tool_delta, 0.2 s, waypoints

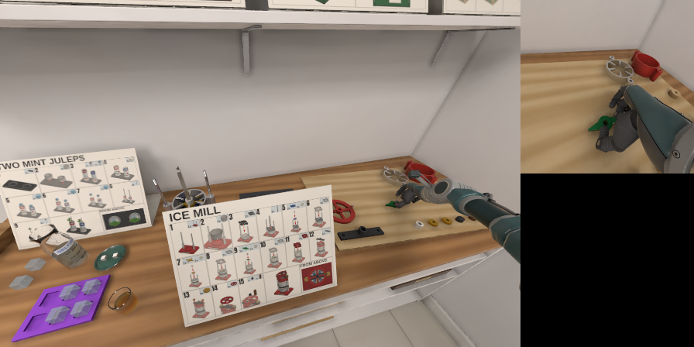R 566 536 512, -29 93 22, 57 -2 82, 25, tips 16 19 106, 16 75 108, 6 44 74, -10 40 66, -21 39 60. Base. Head 3 37. Camera 570, 0 61 79, 100 0 0

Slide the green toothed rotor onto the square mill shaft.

R496500509500500500501t500500500i500500500m500500500l500500500 B500500500 E500500
